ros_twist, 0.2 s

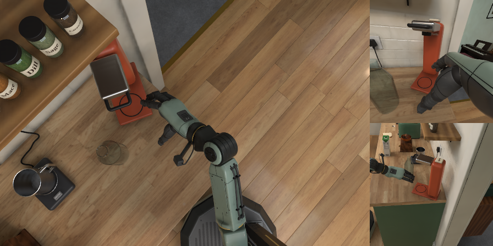R 342 -610 170, 57 2 -82, 31 -93 20, 115, tips 19 -13 148, 27 125 149, 5 126 150, -16 126 145. Camera 256 -465 1064, -1 -15 -99, -100 4 1

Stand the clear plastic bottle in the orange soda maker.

twist: {linear: {x: 0.083, y: 0.125, z: -0.031}, angular: {x: 0.29, y: -0.52, z: -0.41}}
gripper: {position: 0.115}
thumb: {thumb_x: 0.000, thumb_y: 0.000, thumb_z: 0.000}
index: {index_x: 0.000, index_y: 0.000, index_z: 0.000}
middle: {middle_x: 0.000, middle_y: 0.000, middle_z: 0.000}
ring: {ring_x: 0.000, ring_y: 0.000, ring_z: 0.000}
